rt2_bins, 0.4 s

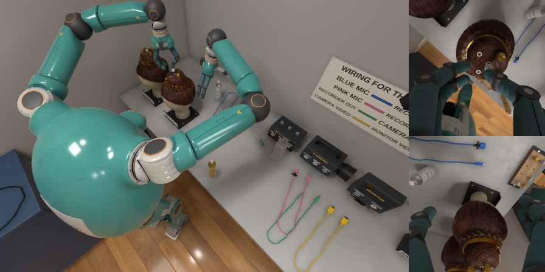R 496 -147 281, -1 20 -98, -100 -6 0, 122, tips 0 -70 145, 12 69 146, -12 70 146. L 475 31 348, 0 -1 -100, 39 -92 0, 20, tips 0 19 145, 12 -18 147, -12 -18 147. Base. Camera -142 -478 948, 48 27 -84, 44 -90 -4

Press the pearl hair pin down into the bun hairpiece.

0 128 128 128 128 128 128 8 128 128 128 128 128 128 128 128 128 128 127 116 128 128 128 215 128 128 128 128 128 128 128 128 128 128 128 128
